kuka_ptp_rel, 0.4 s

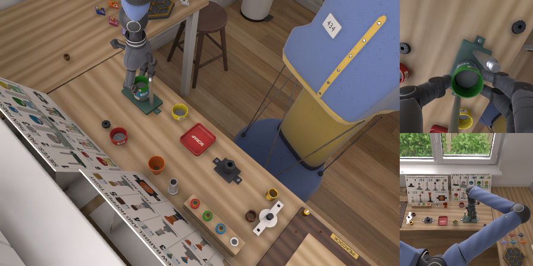R joints 117 45 -124 117 -69 10 -60, 682 -279 831, 0 0 -100, -79 -61 0, 47, tips 0 -35 176, 15 34 178, -15 34 178. Torso joints 559. Base. Camera 894 359 1621, -33 -41 -85, -87 48 11

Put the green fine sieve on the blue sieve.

GRIP(55.4)
SET_thumb({thumb_x 0.0, thumb_y -15.9, thumb_z 3.0})
SET_index({index_x 0.0, index_y 13.8, index_z 2.2})
SET_middle({middle_x 0.0, middle_y 14.3, middle_z 2.3})
